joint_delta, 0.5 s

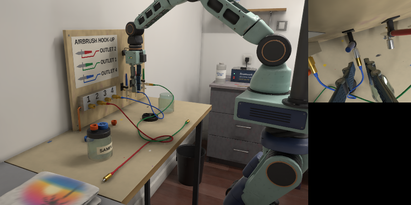R joints -9 48 -12 73 10 60 -13, 637 14 121, 0 -1 -100, 15 -99 1, 28. Torso joints 378. Base. Camera -136 971 407, 55 -79 -29, -82 -57 0

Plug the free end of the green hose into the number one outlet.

R453377509685479438494559
